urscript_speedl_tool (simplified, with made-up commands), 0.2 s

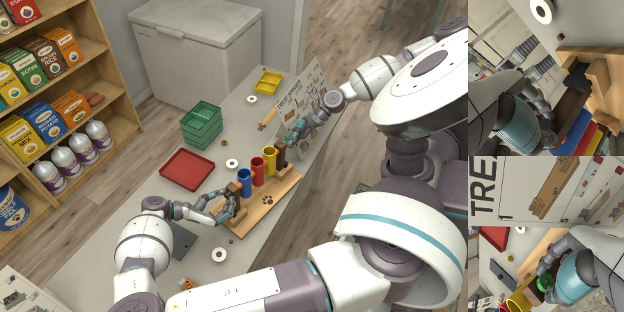R 154 921 848, -70 1 -72, -24 94 25, 3, tips 5 42 153, 37 75 154, 9 55 87. L -82 924 600, 69 0 72, -63 -49 60, 17, tips 23 -37 153, 33 -74 154, 8 -75 154. Base. Camera 1907, -4 76 65, 100 6 0

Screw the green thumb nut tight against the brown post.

right: speedl(in_tool([0.000, 0.000, 0.000, 0.00, 0.00, 0.00]), a=5)
right: rq_move(254)
right: set_thumb([0.023, -0.003, -0.003])
right: set_index([-0.016, 0.005, 0.000])
right: set_middle([0.000, 0.000, 0.000])
left: speedl(in_tool([0.000, 0.000, 0.000, 0.00, 0.00, 0.00]), a=5)
left: rq_move(251)
left: set_thumb([0.000, 0.000, 0.000])
left: set_index([0.000, 0.000, 0.000])
left: set_middle([0.000, 0.000, 0.000])
set_base([0.000, 0.000, 0.00])
